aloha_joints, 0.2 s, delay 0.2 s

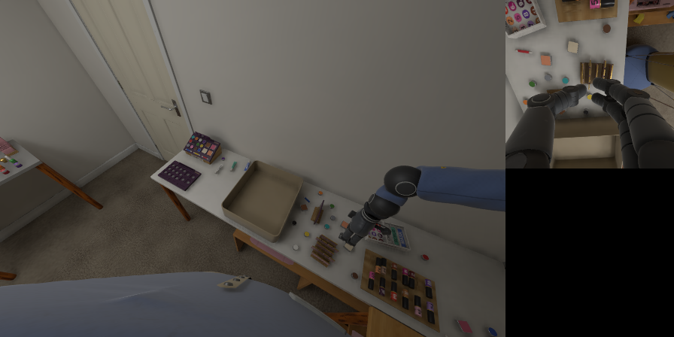R joints 95 52 -125 131 -64 -17 3, 506 -283 226, 0 0 -100, -95 32 0, 8, tips 0 -16 176, 15 14 178, -15 14 178. Torso joints 934. Base. Camera 130 17 966, 61 22 -76, 33 -95 -1
[1.667, 0.907, -2.182, 2.288, -1.113, -0.300, 0.048, 0.05, 0.000, -0.016, 0.176, 0.015, 0.014, 0.178, -0.015, 0.014, 0.178, 0.934, 0.000, 0.000, 0.000]

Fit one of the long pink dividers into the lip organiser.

[1.561, 0.913, -2.138, 2.243, -1.103, -0.357, 0.002, 0.05, 0.000, -0.017, 0.176, 0.015, 0.015, 0.178, -0.015, 0.015, 0.178, 0.939, 0.000, 0.000, 0.000]
